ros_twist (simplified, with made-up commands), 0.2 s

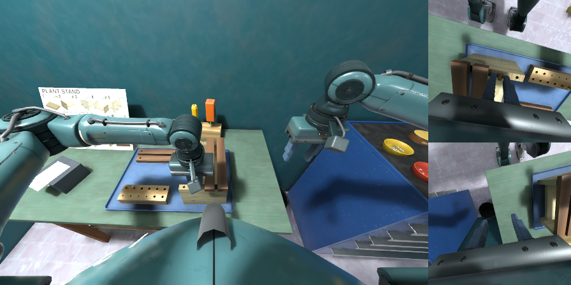R 368 -236 246, 0 1 -100, 1 100 1, 50. L 338 56 153, 1 -1 -100, 3 100 -1, 16. Base. Head 0 45. Camera 111 0 559, 71 0 -71, 0 -100 0

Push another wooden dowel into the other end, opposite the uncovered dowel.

right_twist: {linear: {x: 0.000, y: 0.000, z: 0.000}, angular: {x: 0.00, y: 0.00, z: 0.00}}
right_gripper: {position: 0.050}
left_twist: {linear: {x: -0.001, y: 0.000, z: 0.038}, angular: {x: 0.00, y: 0.00, z: 0.00}}
left_gripper: {position: 0.016}
cmd_vel: {linear: {x: 0.000, y: 0.000}, angular: {z: 0.00}}
head: {pan: 0.00, tilt: 0.00}
